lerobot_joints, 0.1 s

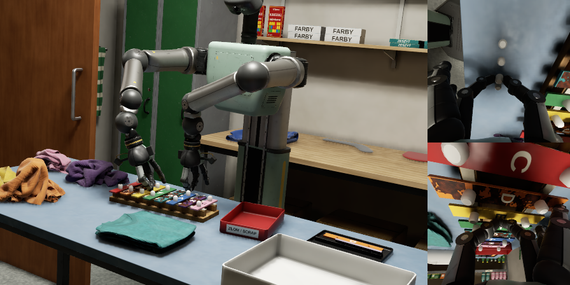R joints 91 7 -119 66 -47 32 -52, 567 44 860, -20 37 -91, -87 -49 -1, 0, tips 0 -6 141, 23 94 136, 0 4 144, -23 78 145. L joints 91 19 -116 113 -65 -6 17, 388 60 835, -5 -1 -100, 97 26 -5, 11, tips 0 16 145, 23 -87 141, 0 -12 147, -23 -86 141. Torso joints 756. Base. Camera 1764 1395 1380, -73 -66 -19, -68 73 8
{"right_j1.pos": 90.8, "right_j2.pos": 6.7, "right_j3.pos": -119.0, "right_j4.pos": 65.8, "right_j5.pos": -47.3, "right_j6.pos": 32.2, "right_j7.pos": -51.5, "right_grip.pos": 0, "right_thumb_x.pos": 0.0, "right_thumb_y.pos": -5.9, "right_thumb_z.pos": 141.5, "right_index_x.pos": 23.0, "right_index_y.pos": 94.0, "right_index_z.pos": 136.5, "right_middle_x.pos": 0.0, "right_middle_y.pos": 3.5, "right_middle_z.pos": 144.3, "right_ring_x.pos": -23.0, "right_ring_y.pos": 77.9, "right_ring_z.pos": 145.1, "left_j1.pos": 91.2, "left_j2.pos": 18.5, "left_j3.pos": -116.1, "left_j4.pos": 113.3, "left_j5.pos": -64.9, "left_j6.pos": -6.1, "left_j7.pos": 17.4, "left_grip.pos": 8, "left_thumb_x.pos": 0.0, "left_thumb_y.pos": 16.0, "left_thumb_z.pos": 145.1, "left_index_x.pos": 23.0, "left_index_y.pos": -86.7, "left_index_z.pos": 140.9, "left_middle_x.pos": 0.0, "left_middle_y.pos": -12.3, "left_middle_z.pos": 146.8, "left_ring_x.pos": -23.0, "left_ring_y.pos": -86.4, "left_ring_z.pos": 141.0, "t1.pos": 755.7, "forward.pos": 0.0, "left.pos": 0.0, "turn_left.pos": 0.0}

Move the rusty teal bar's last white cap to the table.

{"right_j1.pos": 89.3, "right_j2.pos": 6.3, "right_j3.pos": -119.8, "right_j4.pos": 65.0, "right_j5.pos": -46.7, "right_j6.pos": 31.8, "right_j7.pos": -51.8, "right_grip.pos": 0, "right_thumb_x.pos": 0.0, "right_thumb_y.pos": 28.0, "right_thumb_z.pos": 115.5, "right_index_x.pos": 23.0, "right_index_y.pos": 89.3, "right_index_z.pos": 139.7, "right_middle_x.pos": 0.0, "right_middle_y.pos": -47.5, "right_middle_z.pos": 92.4, "right_ring_x.pos": -23.0, "right_ring_y.pos": 78.7, "right_ring_z.pos": 144.6, "left_j1.pos": 89.9, "left_j2.pos": 18.2, "left_j3.pos": -116.8, "left_j4.pos": 112.0, "left_j5.pos": -64.1, "left_j6.pos": -7.2, "left_j7.pos": 16.1, "left_grip.pos": 0, "left_thumb_x.pos": 0.0, "left_thumb_y.pos": 12.2, "left_thumb_z.pos": 143.9, "left_index_x.pos": 23.0, "left_index_y.pos": -91.9, "left_index_z.pos": 137.5, "left_middle_x.pos": 0.0, "left_middle_y.pos": -7.2, "left_middle_z.pos": 145.0, "left_ring_x.pos": -23.0, "left_ring_y.pos": -91.9, "left_ring_z.pos": 137.5, "t1.pos": 754.5, "forward.pos": 0.0, "left.pos": -0.1, "turn_left.pos": 0.0}
